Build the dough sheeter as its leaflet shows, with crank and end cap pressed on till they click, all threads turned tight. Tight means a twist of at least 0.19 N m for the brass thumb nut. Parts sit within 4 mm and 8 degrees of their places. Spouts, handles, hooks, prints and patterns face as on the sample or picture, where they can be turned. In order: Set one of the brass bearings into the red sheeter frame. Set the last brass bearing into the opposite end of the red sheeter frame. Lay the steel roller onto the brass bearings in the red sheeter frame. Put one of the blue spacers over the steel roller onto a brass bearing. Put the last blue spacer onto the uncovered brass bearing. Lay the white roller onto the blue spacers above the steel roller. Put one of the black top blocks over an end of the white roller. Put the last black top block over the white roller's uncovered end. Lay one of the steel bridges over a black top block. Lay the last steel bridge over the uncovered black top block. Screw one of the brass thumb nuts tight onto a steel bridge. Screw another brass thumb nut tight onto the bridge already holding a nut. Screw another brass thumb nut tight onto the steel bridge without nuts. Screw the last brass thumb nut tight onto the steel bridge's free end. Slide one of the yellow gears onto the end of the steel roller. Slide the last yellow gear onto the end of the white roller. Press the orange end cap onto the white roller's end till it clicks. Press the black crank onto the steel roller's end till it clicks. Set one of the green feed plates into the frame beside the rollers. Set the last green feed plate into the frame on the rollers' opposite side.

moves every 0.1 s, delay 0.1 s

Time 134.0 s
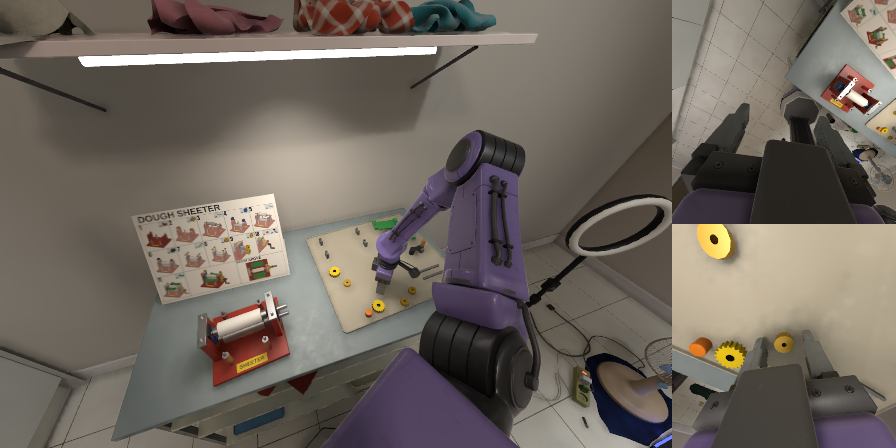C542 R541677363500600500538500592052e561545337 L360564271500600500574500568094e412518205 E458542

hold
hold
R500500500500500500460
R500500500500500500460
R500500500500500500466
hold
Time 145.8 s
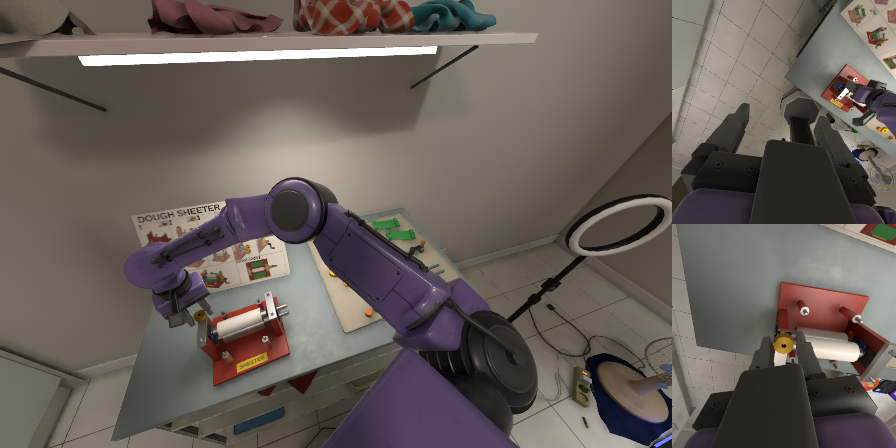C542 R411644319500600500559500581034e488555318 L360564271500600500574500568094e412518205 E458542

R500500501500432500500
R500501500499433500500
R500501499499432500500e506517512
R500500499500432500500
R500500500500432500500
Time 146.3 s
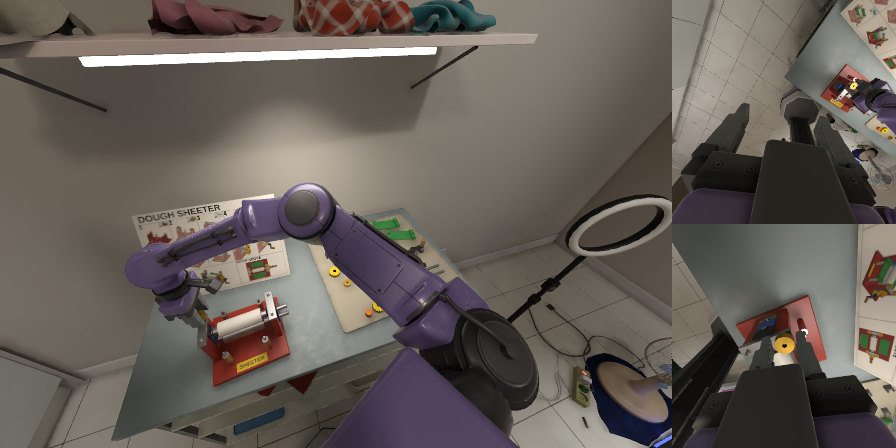C542 R411644319500600500461501592034e490562324 L360564271500600500574500568094e412518205 E458542

R500500500500433500500e505517509
R500500500500433500500
R500500500500432500500
R500500500500432500500e504516506
R500500499500432500500
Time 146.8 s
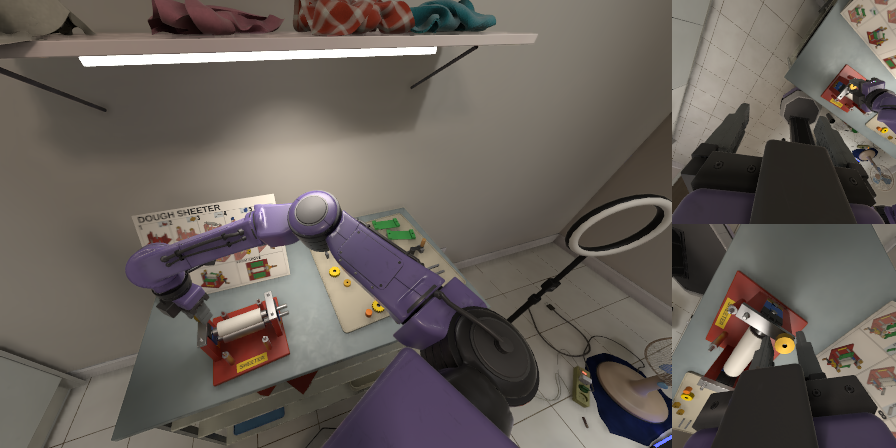C542 R411644319501600500401501514034e492569327 L360564271500600500574500568094e412518205 E458542

R500500500499432500500
R500500500500432500500e503515504
R500500500500432500500
R501500500500433500500
R500500500499434500500e502514503
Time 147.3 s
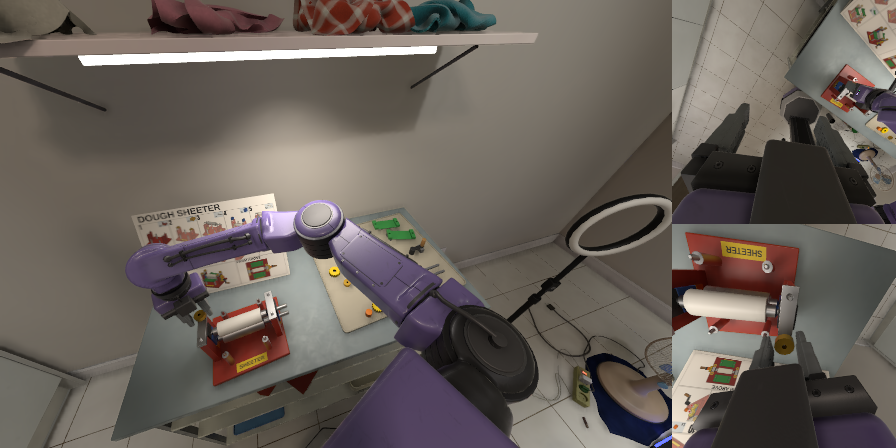C542 R411644319501600500430500429034e493575328 L360564271500600500574500568094e412518205 E458542

R500500500499440500500
R500500500500450500500
R500500501500469500500
R500500500500485500500
hold
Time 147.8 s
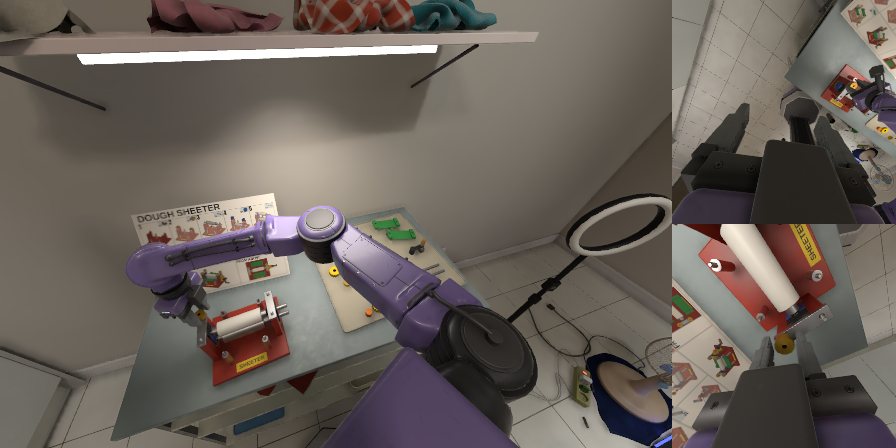C542 R411644319501600500498500400034e494579329 L360564271500600500574500568094e412518205 E458542

R500500499500500500466
hold
hold
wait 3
R501500500500515500500e502502501
R501500500500531500500
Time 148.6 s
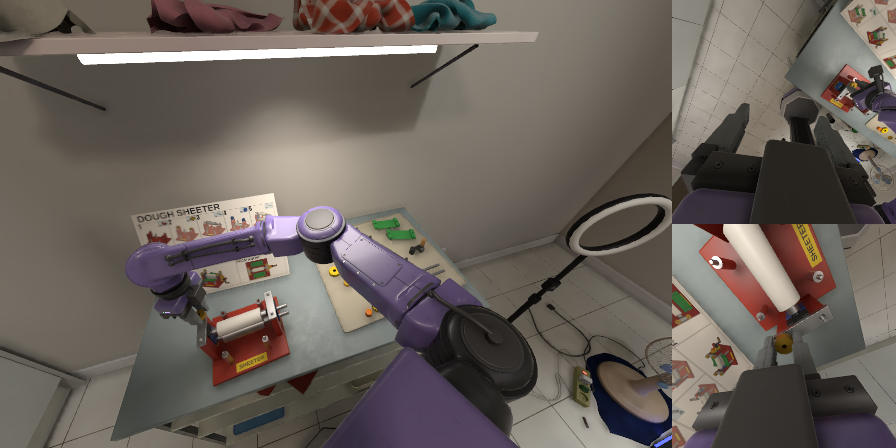C542 R411644319501600500499500400026e493579329 L360564271500600500574500568094e412518205 E458542

R501500500500549500500
R501500500501559500500e499488499
R501500500501566500500
R501500500501568500500
R501500500500568500500e497485497
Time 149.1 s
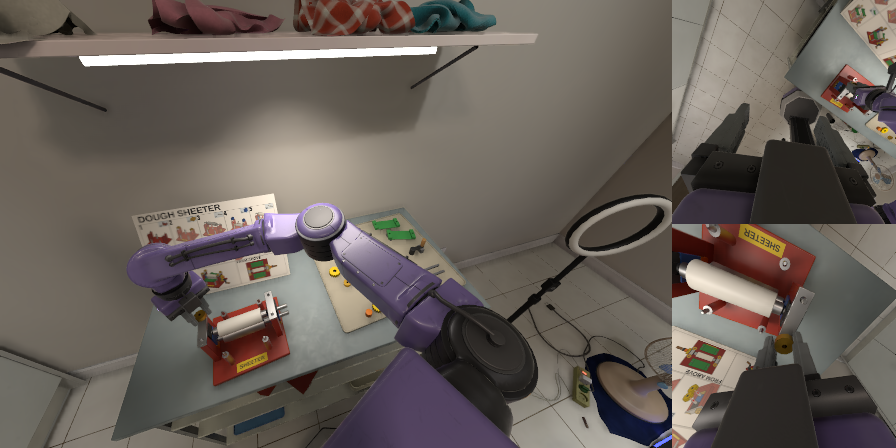C542 R411644319500600500435500424026e493576329 L360565271500600500574500568094e412518205 E458542

R501500500500568500500
R501500500501568500500
R501500500501568499500e496486494
R501500500500568499500
R501500500500568500500
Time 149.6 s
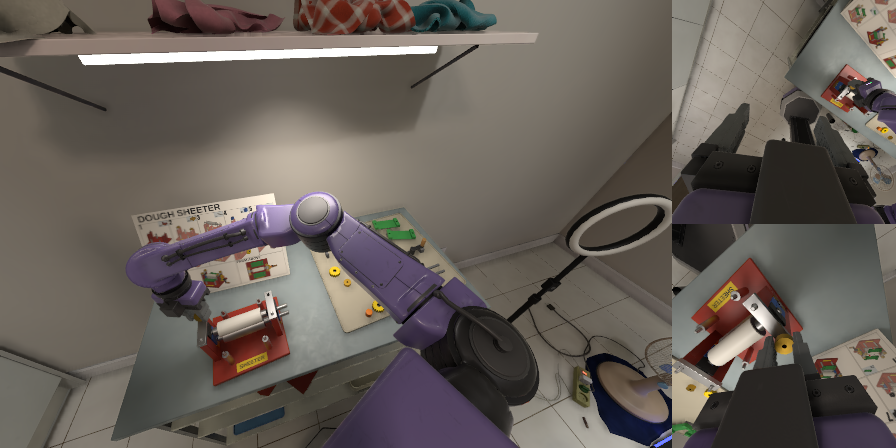C542 R411644319500600500404500527026e492568327 L360564271500600500574500568094e412518205 E458542

R501500500500568500500e495483492
R501500500500568499500
R501500500500568499500e496486491
R501500500500568499500
R501500500500568500500
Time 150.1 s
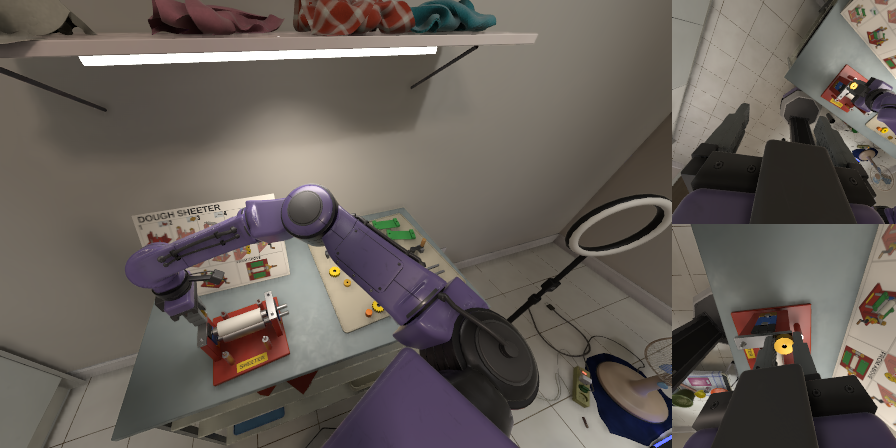C542 R411644319500600500474500597026e490561323 L360564271500600500574500568094e412518205 E458542

R501500500500568500500e494485488
R501500500500568500500
R501500500500567499500e494488487
R501500500500567499500
R501500500500568499500e494489485
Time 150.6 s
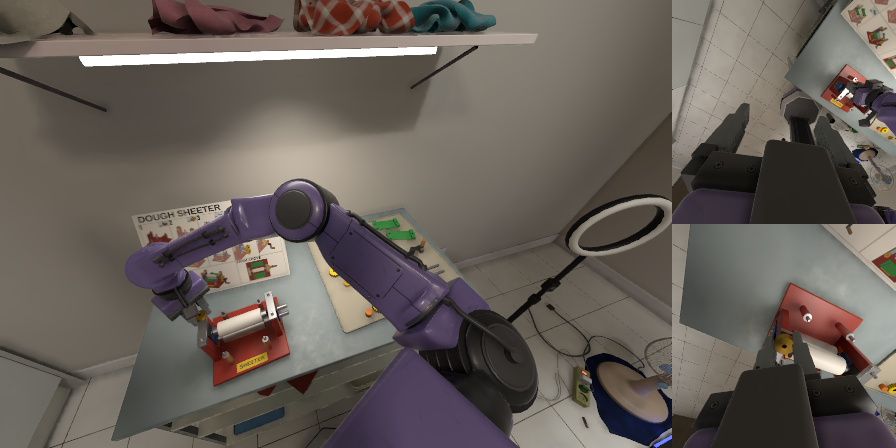C542 R411645319500600500569500572026e487555317 L360565271500600500574500568094e412518205 E458542

R501500500501568499500
R501500500501568499500
R501500500501568499500e493490482
R501500500501567499500
R501500500500560499500
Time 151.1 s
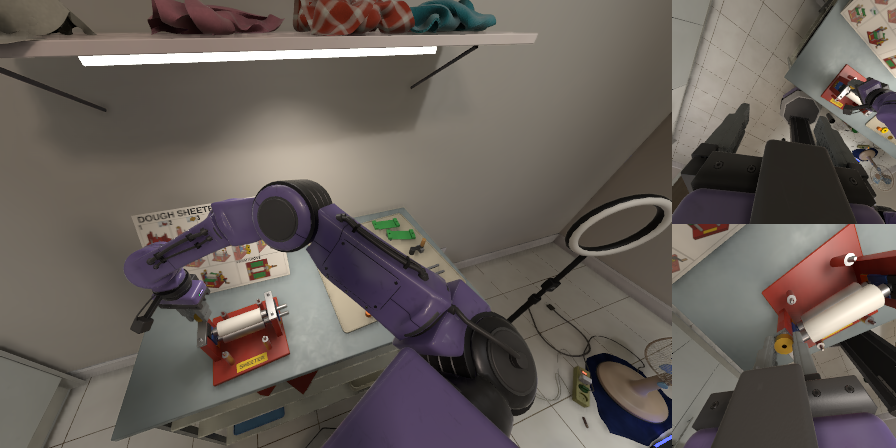C542 R411644319500600500599500487026e485550311 L360564271500600500574500568094e412518205 E458542

R501500500500549500510
R501500500500531500508
hold
hold
hold
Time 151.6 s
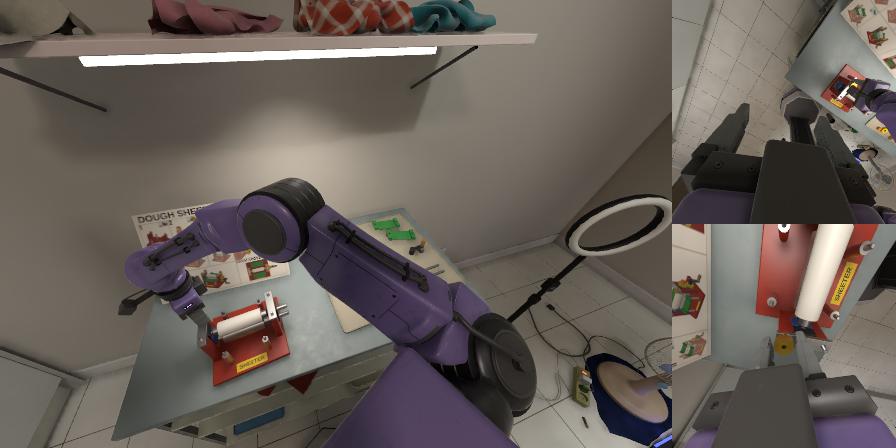C542 R411645319500600500570500429034e483548306 L360564271500600500574500568094e412518205 E458542

hold
R500500499500485500500
R500500499500469500500e504505512
R500500500500451500500
R500500501500441500500
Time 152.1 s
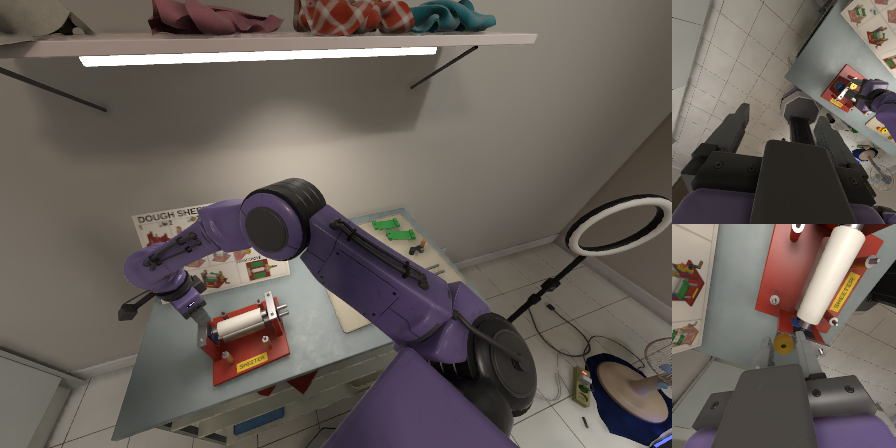C542 R411645319500600500588500453034e484549309 L360564271500600500574500568094e412518205 E458542

R500500501500434500500
R500500500500432500500
R500500499500432500500e507512518
R500500500500432500500
R501500500500433500500
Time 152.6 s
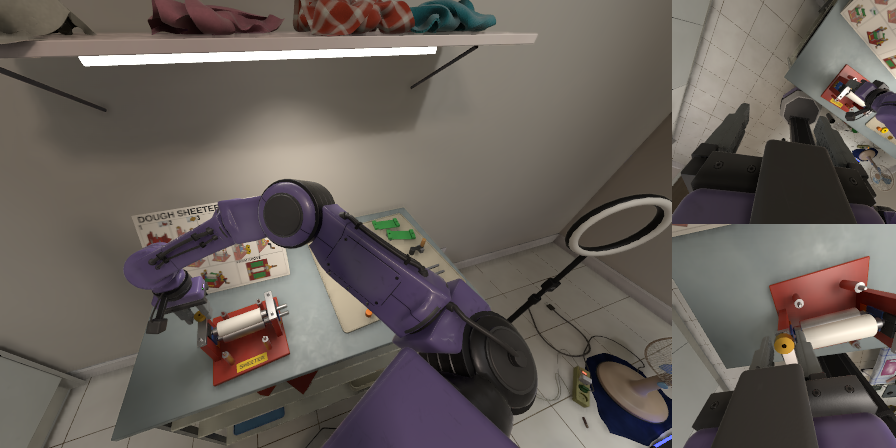C542 R411645319500600500587500550034e487554316 L360564271500600500574500568094e412518205 E458542

R501500500500432500500e506513515
R500500499500432499500
R500500500500432499500e506517514
R500499501500433500500
R500500500499433500500
